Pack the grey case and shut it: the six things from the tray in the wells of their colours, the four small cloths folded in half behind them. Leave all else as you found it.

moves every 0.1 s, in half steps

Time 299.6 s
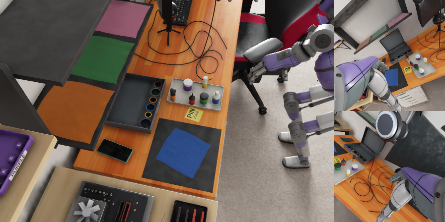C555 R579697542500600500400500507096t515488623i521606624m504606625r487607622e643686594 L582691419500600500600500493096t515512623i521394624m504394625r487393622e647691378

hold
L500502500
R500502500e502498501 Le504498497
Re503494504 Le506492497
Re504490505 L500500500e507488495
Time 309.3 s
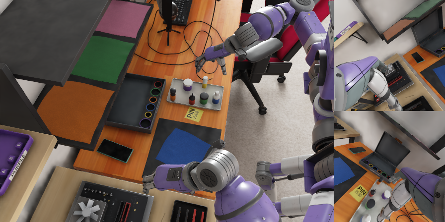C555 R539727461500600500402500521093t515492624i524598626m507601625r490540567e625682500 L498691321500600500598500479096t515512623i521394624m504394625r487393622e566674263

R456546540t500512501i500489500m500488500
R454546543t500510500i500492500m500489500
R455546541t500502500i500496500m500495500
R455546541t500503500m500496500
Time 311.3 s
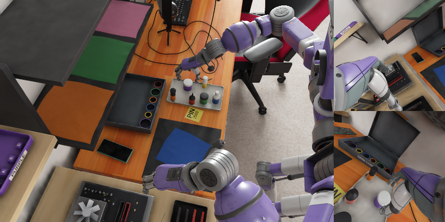C555 R518763481500600500402500521068t515505624i524588626m507589625r490540566e611692497 L498691321500600500598500479096t515512623i521394624m504394625r487393622e566673263

R503528504t500505501i500499500m500498500
R502526501t501514500i500495500m500494500r500500498
R500522500t500501500i500497500m500498500r501500500
R500520500t500508500i500496500m500495500r500500499
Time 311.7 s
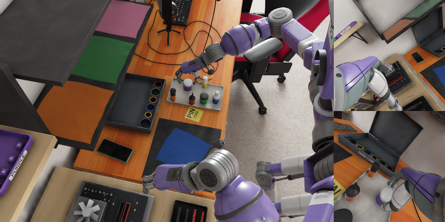C555 R519768481500600500402500521056t515513624i523584626m507584625r490540565e610694497 L498691321500600500598500479096t515512623i521394624m504394625r487393622e566673263

R500512500t500495500i500500499m500501500r500500501
Rt500496500m500501500
R500500500i500501500
hold
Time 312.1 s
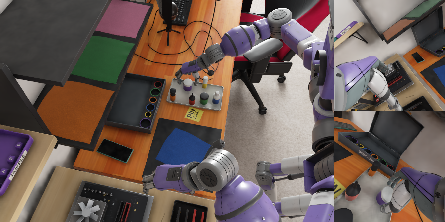C555 R518769481500600500402500521059t515510624i524584625m507584625r490540566e610695496 L498691321500600500598500479096t515512623i521394624m504394625r487393622e566673263

Rt500503500i500496501m500497500
Rt500505500i500495500m500495500
Rt500505500i500495500m500495500
Rt500505500i500495500m500495500
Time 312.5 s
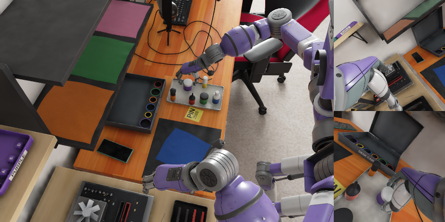C555 R518769481500600500402500521050t515514624i523579625m507580625r490540566e610695496 L498691321500600500598500479096t515512623i521394624m504394625r487393622e566673263

Rt500504500i500495500m500495500
Rt500504500i500495500m500495500
Rt500504500i500495500m500495500
Rt500504500i500495500m500495500
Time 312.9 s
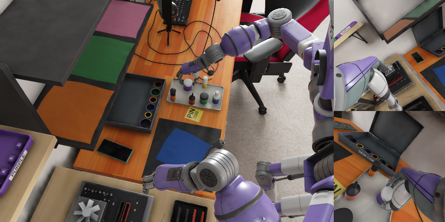C555 R518769481500600500402500521041t515518625i524574626m506574625r490540566e610695496 L498691321500600500598500479096t515512623i521394624m504394625r487393622e566673263

Rt500499500i500499500m500495500
Rt500504499i500498499m500499499
Rt500510498i500496499m500497499r500500498
Rt501517497i499493499m500496498r500500497
Ri499493499m500494498
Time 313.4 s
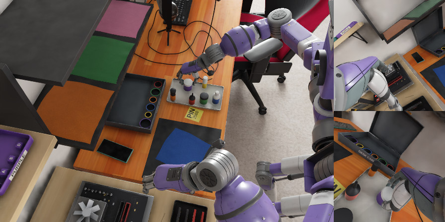C555 R519769481500600500402500521039t515519624i524573625m507573625r490540564e610695496 L498691321500600500598500479096t515512623i521394624m504394625r487393622e566673263

Ri499492499m499493498r500500497
Ri499491498r500500497
hold
Rm500493498r500500497
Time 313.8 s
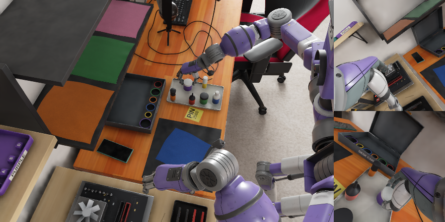C555 R518769481500600500402500521038t515519624i524572625m506573625r490540561e610695496 L498691321500600500598500479096t515512623i521394624m504394625r487393622e566673263

R500498500
R500486500
R500472500r500501498
R500464500
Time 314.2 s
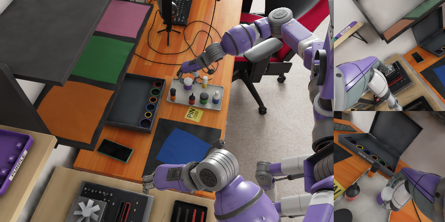C555 R518766481500600500402500521038t515519624i524572625m506573625r490541558e611694497 L497691321500600500598500479096t515512623i521394624m504394625r487393622e566673263

R500464500
R497458496r500501499
R493452492
R492450489
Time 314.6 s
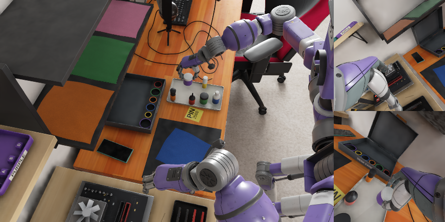C555 R518757480500600500402500521038t515519624i524572625m506573625r490542557e612691497 L498691321500600500598500479096t515512623i521394624m504394625r487393622e566673263

R491450488r500501499
R481458481
R472466469e470488493
R469472465e466490491
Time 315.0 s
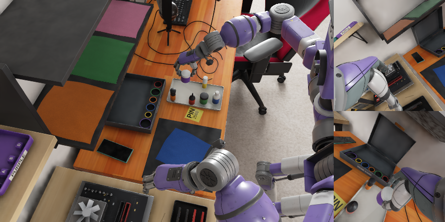C555 R514748476500600500402500521038t515519624i524572625m506573625r490543556e608689497 L498691321500600500598500479096t515512623i521394624m504394625r487393622e566673263

R466472463e461492488
R456484451e445498479
R443494437e434504471
R438500430e427508462
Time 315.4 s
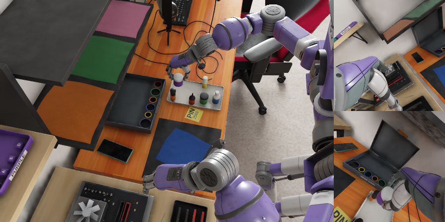C555 R504744465500600500402500521038t515519624i524572625m506573625r490543556e596688492 L498691321500600500598500479096t515512623i521394624m504394625r487393622e566673263

R436500429e424504456
R436498429
R438500430
R439500432
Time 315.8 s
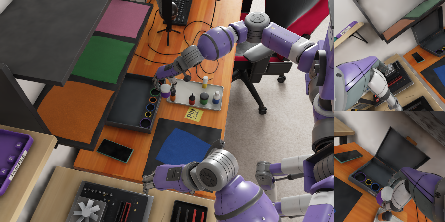C555 R490744449500600500402500521038t515519624i524572625m506573625r490543556e580689481 L498691321500600500598500479096t515512623i521394624m504394625r487393622e566674263

R438500430
R437498427
R440502431
R444518435
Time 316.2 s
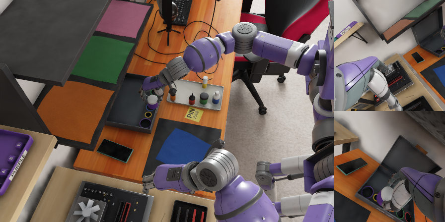C555 R477745434501600500402501521038t515519624i524572625m506573625r490543556e566690466 L497691321500600500598500479096t515512623i521394624m504394625r487393622e566674263

R453536445
R471542466
R488542484
R496538495
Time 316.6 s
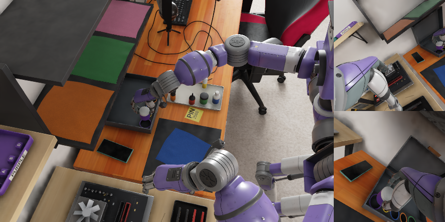C555 R470753426500600500402500521038t515519624i524572625m506573625r490543556e560695455 L497691321500600500598500479096t515512623i521394624m504394625r487393622e566674263

R497538496
R497524496
hold
hold
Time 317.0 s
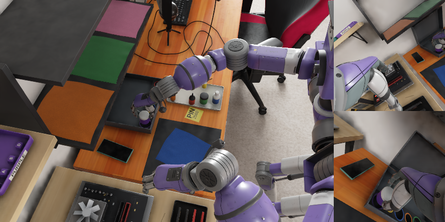C555 R469758425500600500402500521038t515519624i524572625m506573625r490543556e560697453 L497691321500600500598500479096t515512623i521394624m504394625r487393622e566674263

hold
R500506500
R500514500
R501518498
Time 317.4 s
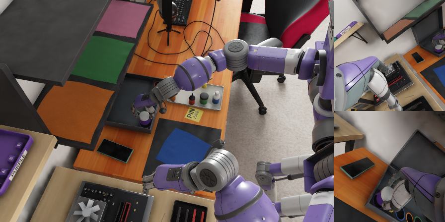C555 R469760425500600500402500521038t515519624i524572625m506573625r490543556e560698453 L498691321500600500598500479096t515512623i521394624m504394625r487393622e566674263

R501516498
R501514498
R500510500
R500510500
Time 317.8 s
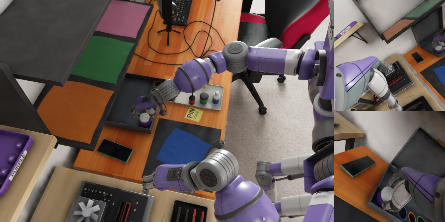C555 R469763425500600500402500521038t515519624i524572625m506573625r490543556e560699452 L498691321500600500598500479096t515512623i521394624m504394625r487393622e566674263

R500510500
R500510500
R500510500
R500510500
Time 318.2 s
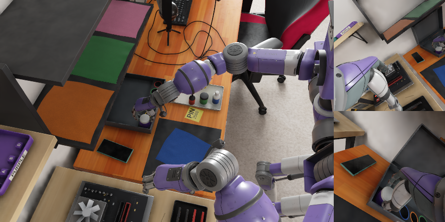C555 R469765425500600500402500521038t515519624i524572625m506573625r490543556e560701452 L498691321500600500598500479096t515512623i521394624m504394625r487393622e566674263

R500510500
hold
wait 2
R500500500t500507499i499496499m500497499
Rt500501500i500499500m500499500
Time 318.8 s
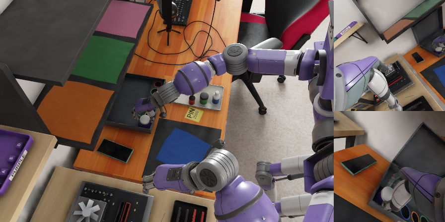C555 R469766425500600500402500521039t515519624i524572625m506573625r490543556e560701451 L498691321500600500598500479096t515512623i521394624m504394625r487393622e566674263

Rt500499500i500501500m500501500
Rt500499500i500502500m500502500
Rt500498500i500503500m500503500
Rt500498500i500503500m500503500
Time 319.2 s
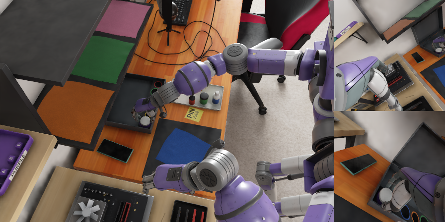C555 R469766425500600500402500521044t515516624i524575625m506575625r490543556e560701451 L498691321500600500598500479096t515512623i521394624m504394625r487393622e566674263

Rt500494500i500506500m500506500r500499504
Rt500496500r500497506
Ri500504500m500504500r500498508
hold
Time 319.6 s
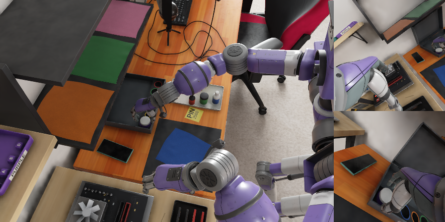C555 R469766425500600500402500521054t515512624i524581625m506581625r490540563e560701451 L498691321500600500598500479096t515512623i521394624m504394625r487393622e566674263

Rr500500504
hold
hold
Rr500500501
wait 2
R500480500
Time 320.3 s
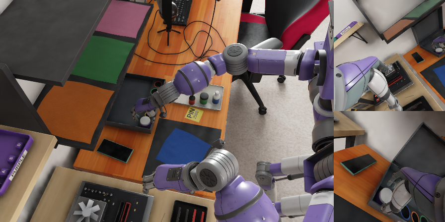C555 R469766425500600500402500521054t515512624i524581625m506581625r490540566e560701451 L498691321500600500598500479096t515512623i521394624m504394625r487393622e566674263

R502460501
R504448502
R506446506t500503500i500497500m500497500
R518450517t500505500i500495500m500495500
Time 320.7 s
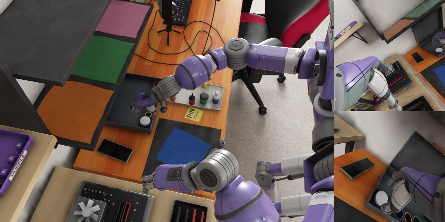C555 R470756426500600500402500522053t515512624i524581625m506581625r490540566e561696455 L498691321500600500598500478096t515512623i521394624m504394625r487393622e566674263

R535460528t500505500i500495500
R551476544t500501500i500499500m500499500
R563494552t500505500i500498500m500498500r500500499
R569500558t500501500i500499500r500499500
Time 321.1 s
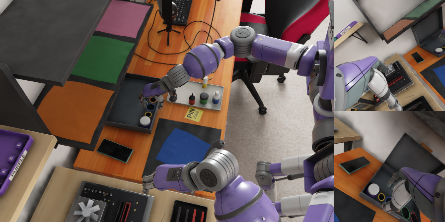C555 R480751434499600500402499521045t515516624i524577625m506577625r490540566e568693469 L498691321500600500598500478096t515512623i521394624m504394625r487393622e566674263

R572502560t500503500i500498500r500500499
R570502559t501500500r500500501
R570504559t500501500
R570502556t500499500
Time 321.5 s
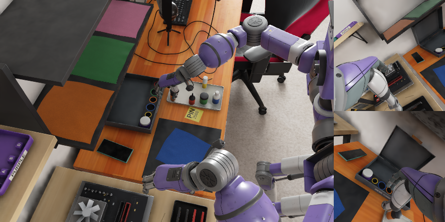C555 R496751447499600500402499521041t515519624i524575625m506575625r490540566e583692483 L498691321500600500598500478096t515512623i521394624m504394625r487393622e566674263

R568502555i500501500
R570500559
R569500558
R569502558
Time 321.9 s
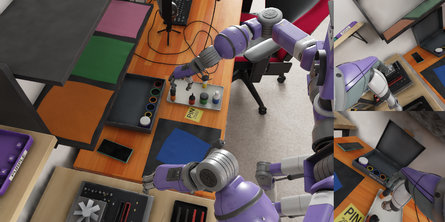C555 R511751460499600500402499522043t515518624i524576625m506575625r490540566e600691493 L498691321500600500598500478096t515512623i521394624m504394625r487393622e566674263

R567502557t500501500
R569502558
R570500559
R570500556
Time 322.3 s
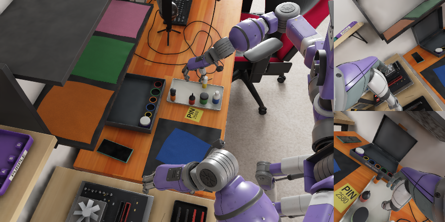C555 R526751472500600500402500521042t515518624i524576625m506575625r490540566e618689499 L498691321500600500598500478096t515512623i521394624m504394625r487393622e566674263

R566506554
R553524545
R539540533
R520542518
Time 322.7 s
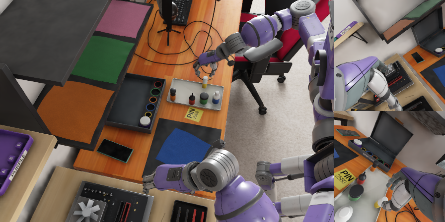C555 R538756482500600500402500521042t515518624i524576625m506575625r490540566e631687500 L498691321500600500598500479096t515512623i521394624m504394625r487393622e566674263

R506538506
R500534500
R500532500
R498528499
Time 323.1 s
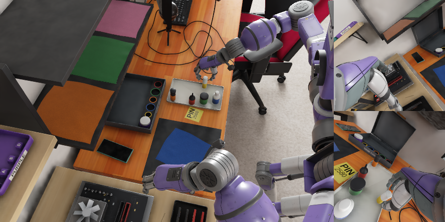C555 R539763483500600500402500521042t515518624i524576625m506575625r490540566e630689500 L498691321500600500598500479096t515512623i521394624m504394625r487393622e566674263

R500524500
R500512500
R501504498
hold
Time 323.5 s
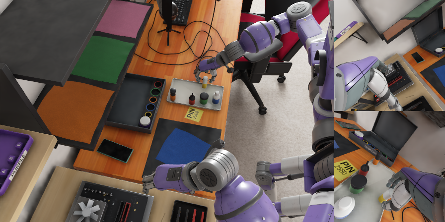C555 R539767482500600500402500521042t515518624i524576625m506575625r490540566e629690500 L498691321500600500598500479096t515512623i521394624m504394625r487393622e566674263

hold
Rt500503500i500497500m500497500
Rt500505500i500495500m500495500
Ri500495500
Rt500504500i500495500m500495500
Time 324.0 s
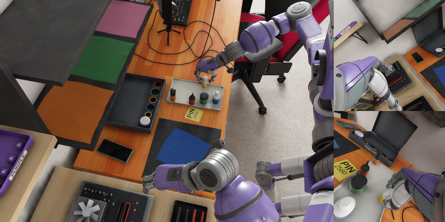C555 R539767482500600500402500521033t515523624i524571625m506570625r490540566e629690500 L498691321500600500598500479096t515512623i521394624m504394625r487393622e566674263

Rt500504500i500495500m500495500
Rt500504500i500495500m500495500
Rt500504500i500495500m500495500
Rt500505500i500495500m500495500
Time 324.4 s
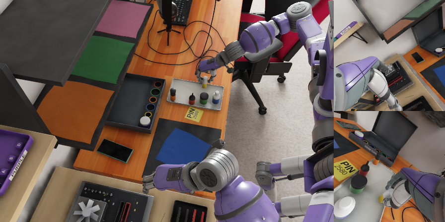C555 R539767482500600500402500521022t515527625i524565625m506564625r490540566e629690500 L498691321500600500598500479096t515512623i521394624m504394625r487393622e566674263

Rt500505500i500495500m500495500
Rt500505500i500495500m500495500
Rt499500500i500495500m501500500
Rt500503499i500499499m500498499
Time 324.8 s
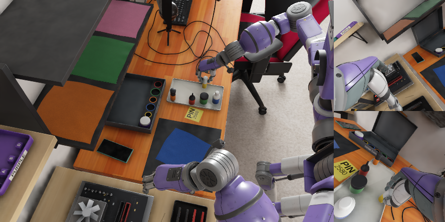C555 R539767482500600500402500521018t515529625i524561626m506562626r490540566e629690500 L498691321500600500598500479096t515512623i521394624m504394625r487393622e566674263

Rt500510497i499497499m500496498r500500498
Rt501515495i499496498m499494497r500500497
Rt501514496i499495498m500494497
Ri499494498m500493497r500500497
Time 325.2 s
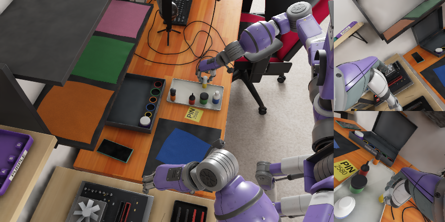C555 R539767482500600500402500521016t516531624i524561625m506562625r490540564e629690500 L498691321500600500598500479096t515512623i521394624m504394625r487393622e566674263

Rr500500497
Ri499493498
Rr500500497
R500498500t501514496m499492497
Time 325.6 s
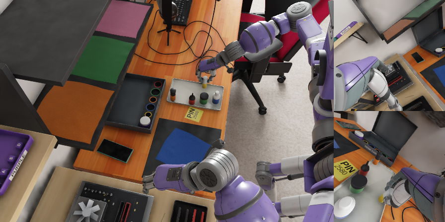C555 R539767482500600500402500521015t515531624i524561625m506562625r490540560e629690500 L498691321500600500598500479096t515512623i521394624m504394625r487393622e566674263

R500488500r500501497
R500474500r500501497
R500452500
R499432502
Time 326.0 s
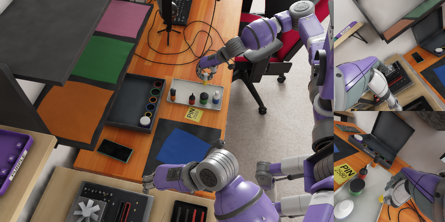C555 R539759482500600500402500521015t515531624i524561625m506561625r490541557e631688500 L497691321500600500598500479096t515512623i521394624m504394625r487393622e566674263

R495420497r500501499
R487420491
R465438476e470492502
R443462462e435496499
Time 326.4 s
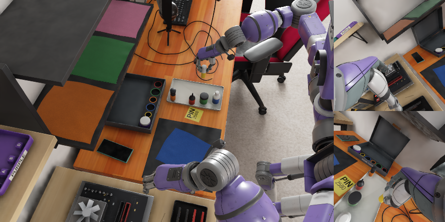C555 R534744479500600500402500521015t515531624i524560625m506561625r490542556e630686500 L498691321500600500598500479096t515512623i521394624m504394625r487393622e566674263

R430484453
R426496448
R422500446
R422500446
